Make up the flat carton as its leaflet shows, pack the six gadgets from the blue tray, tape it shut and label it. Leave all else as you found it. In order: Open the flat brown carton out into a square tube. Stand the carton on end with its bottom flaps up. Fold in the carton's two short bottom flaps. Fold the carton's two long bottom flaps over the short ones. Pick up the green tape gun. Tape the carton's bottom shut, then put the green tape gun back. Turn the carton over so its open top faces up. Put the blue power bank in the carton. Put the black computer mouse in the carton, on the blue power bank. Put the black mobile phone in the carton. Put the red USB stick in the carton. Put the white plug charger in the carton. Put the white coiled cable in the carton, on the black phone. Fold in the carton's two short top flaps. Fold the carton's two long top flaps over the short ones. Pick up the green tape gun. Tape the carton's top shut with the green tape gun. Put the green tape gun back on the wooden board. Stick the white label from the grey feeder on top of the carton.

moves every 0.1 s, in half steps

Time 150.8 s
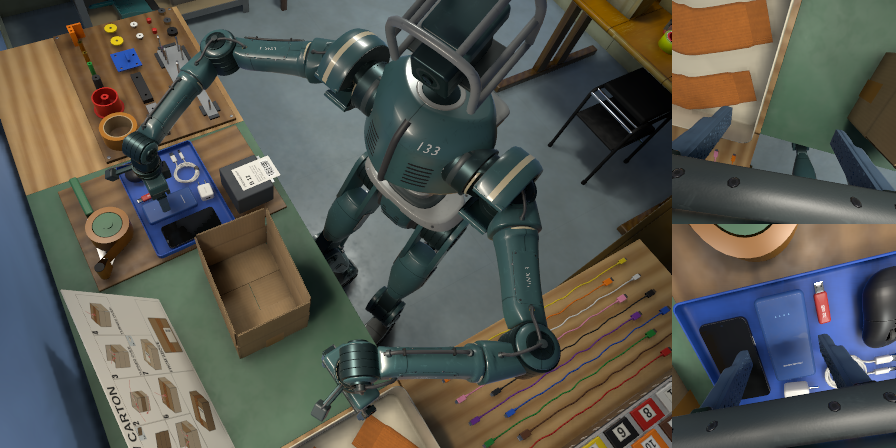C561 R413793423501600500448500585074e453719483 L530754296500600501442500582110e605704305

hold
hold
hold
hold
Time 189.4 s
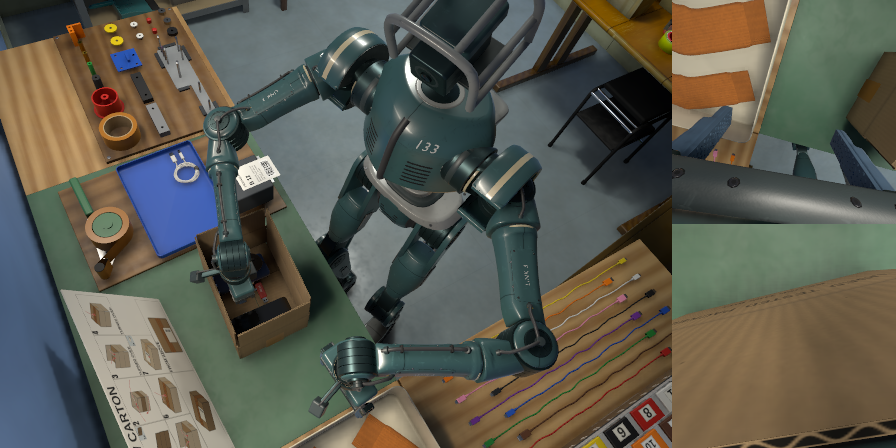C561 R471798359500600500455500590035e461728433 L529754297501600500442500582110e604704305

R499596498
R500566500
R500534500500498500510
R500512500500498500506
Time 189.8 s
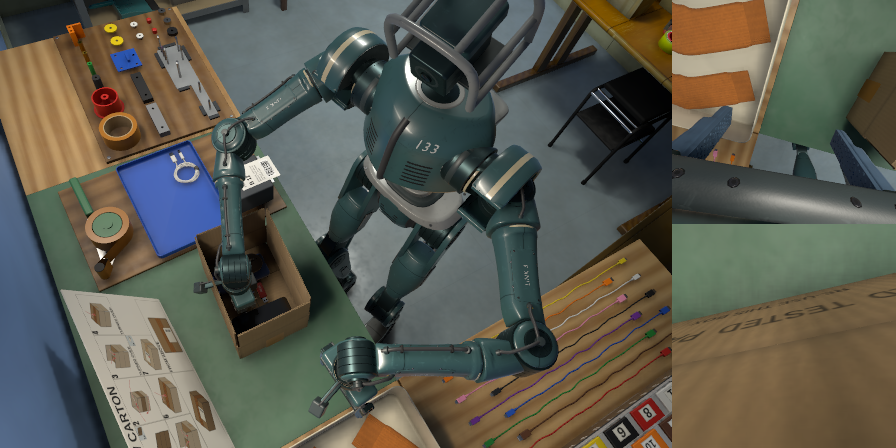C561 R471810359500600500455500589040e465736431 L529754297501600500442500582110e604704305

hold
hold
R500476500e490484502
R500436500e479466506
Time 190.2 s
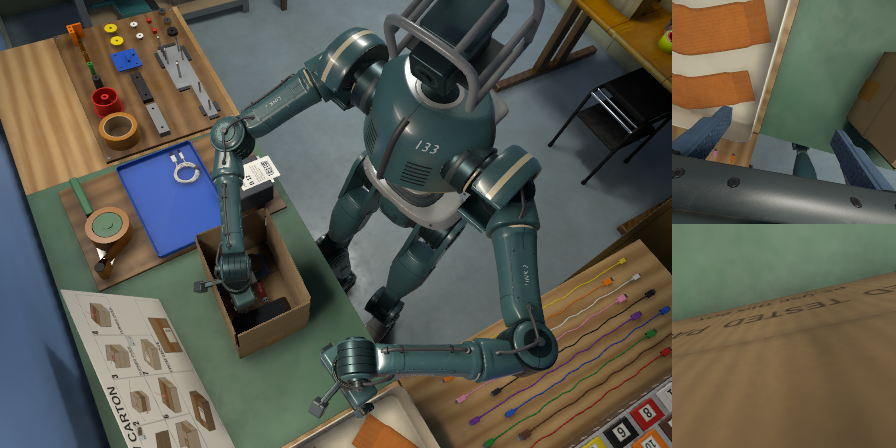C561 R471807358500600500455500589041e464735431 L529754297501600500442500582110e604704305

R500400500500502500500e473452508
R503380501
R506374504
R514374507
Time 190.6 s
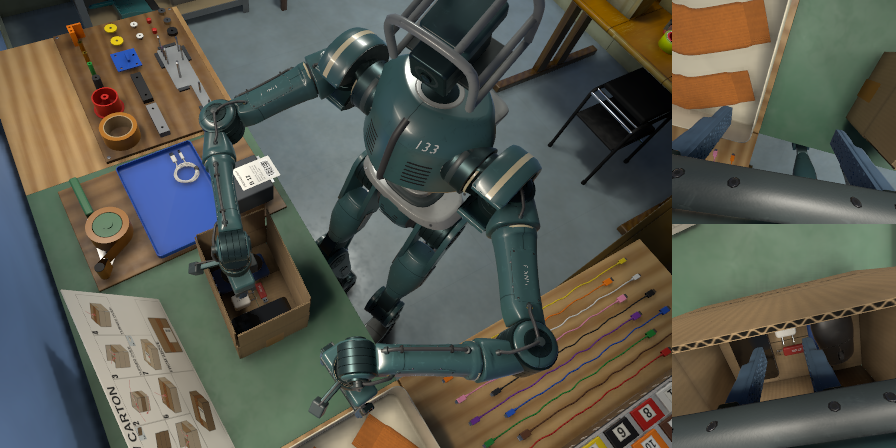C561 R472781359500600500455500589041e459724434 L529754297501600500442500582110e604704305

R516378513500498500538
R514384520500496500500e484446509
R497406542502484499500
R467438573502464499500
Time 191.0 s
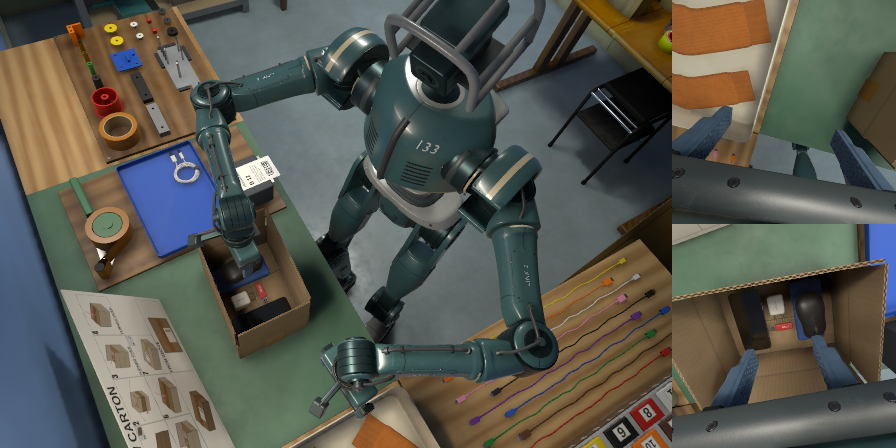C561 R473758366500600499447500585065e455713437 L530754297501600500442500582110e604704305

R444464598502450499500
R434472606502444499500
R435482608502444499500
R435496608502444499500
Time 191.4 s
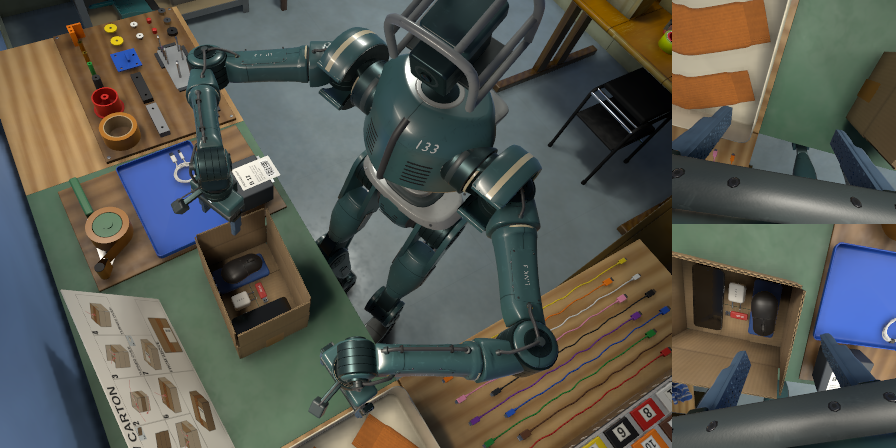C561 R459753389500600499417500556079e449710461 L529754297501600500442500582110e604704305

R435510608504444499500
R433516608502442499500
R435520608502442499500e519486608
R434522606502442499500
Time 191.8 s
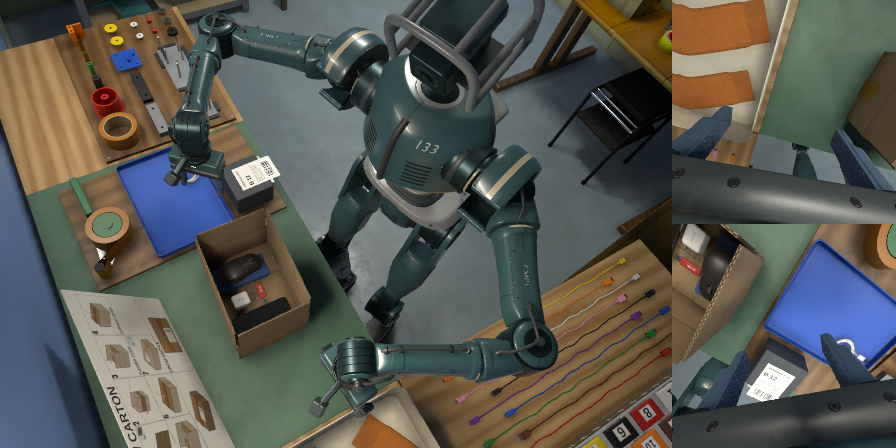C561 R447756410500600499403500522079e452708485 L529754297501600500442500582110e604704305

R437532602502444499500
R443550596502450499500
R448570585502454499500
R451584578500458500500
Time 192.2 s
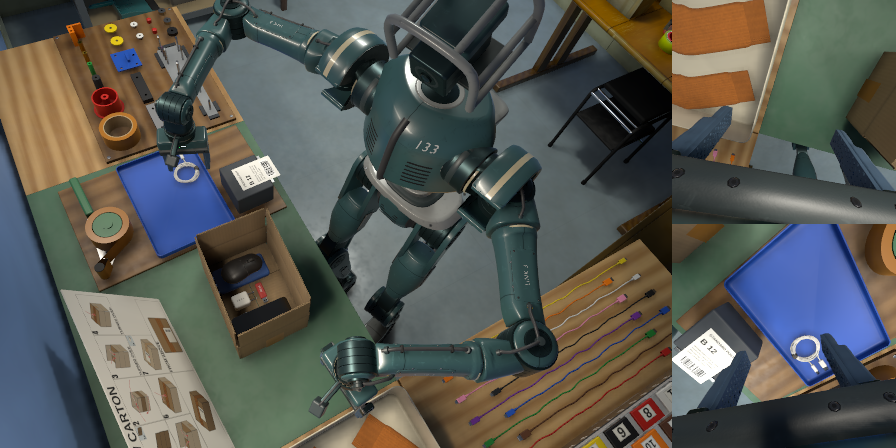C561 R433769433500600500402500481079e459708502 L529754297501600500442500582110e604704305

R455592576500458500500
R455592576500460500500
R457596571500462500500
R463600560500466500500
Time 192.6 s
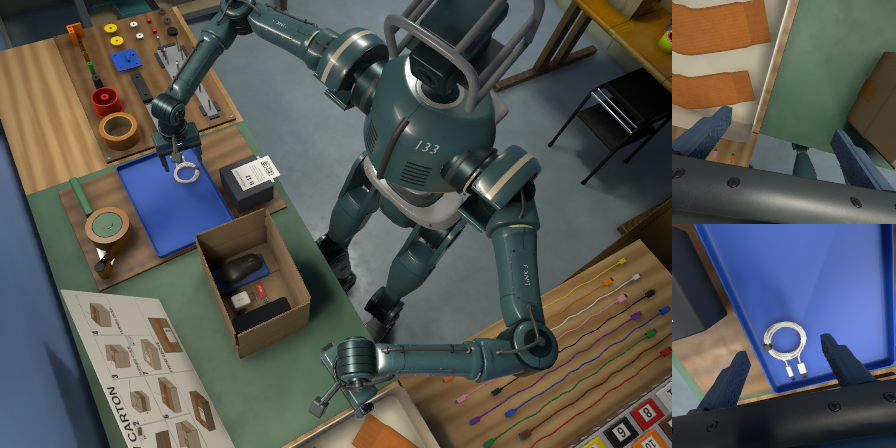C561 R424790449500600500411500454079e463709508 L529754297501600500442500582110e604704305

R476578542500476500500
R488536520
R497506503
hold
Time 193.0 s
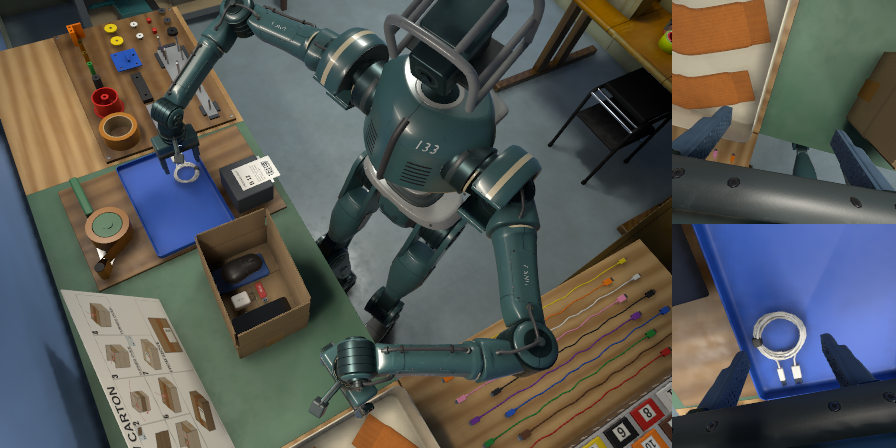C561 R421797453500600499415500447079e463711508 L529754297501600500442500582110e604704305

hold
hold
R503526503500502500500
R507552506500504500500
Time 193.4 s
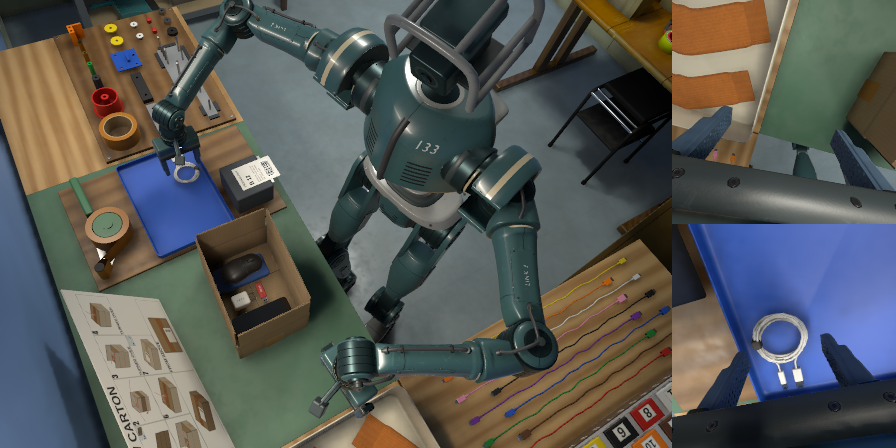C561 R422801453500600500414500448079e463711507 L529754297501600500442500582110e604704305

R506558504
R501546502500502500478
R502526499
hold
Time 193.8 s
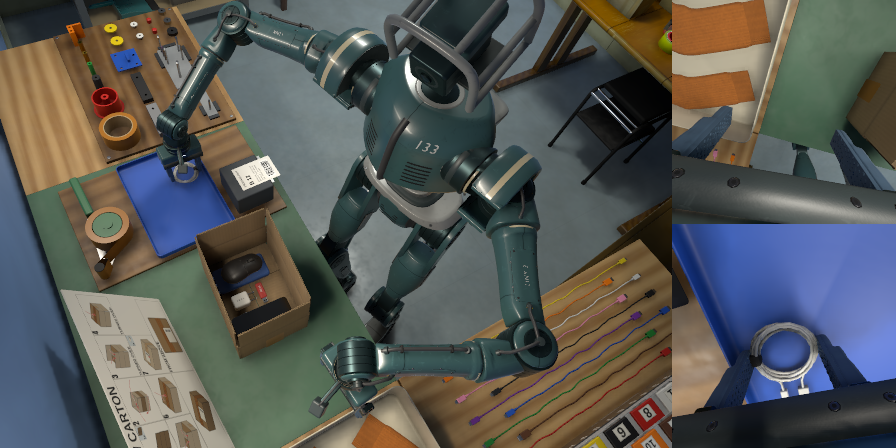C561 R422809453500600499414500449069e462715505 L529754297501600500442500582110e604704305

hold
R500498500
R500470500
R503438497501502502500
R513420478501510502500
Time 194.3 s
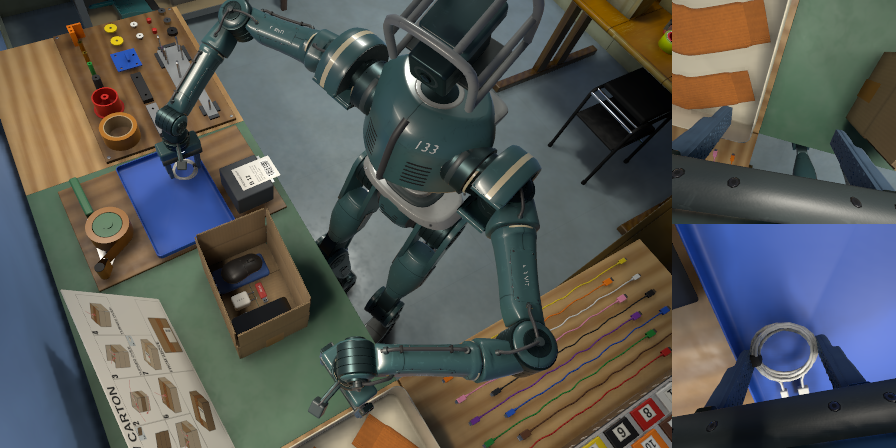C561 R423803453500600500413500450069e463712507 L529754297501600500442500582110e604704305

R523416456500520500500
R532414435500528500500
R541416424500534500500e486490480
R545416420500536500500
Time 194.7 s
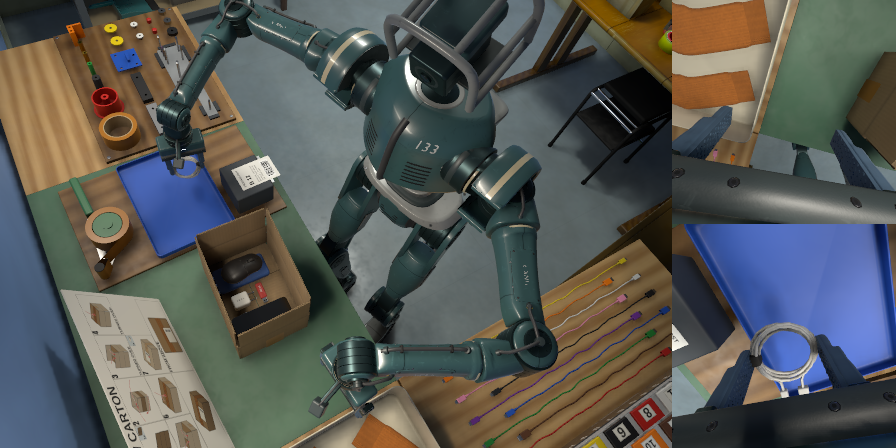C561 R429784441499600500405499467069e462709506 L529754297501600500442500582110e604704305

R547416417500538500500
R548422414500538500500
R549430412500540500500
R552450404500544500500
